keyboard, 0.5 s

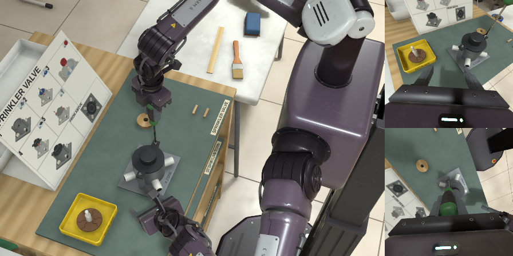R -98 1182 894, -2 100 -3, 73 -1 -69, 29. L -108 1304 662, -44 65 62, 82 0 58, 76. Base. Camera 1434, 1 81 58, 100 -1 0

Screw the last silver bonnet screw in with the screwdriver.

R> r6 w1 e2 x29
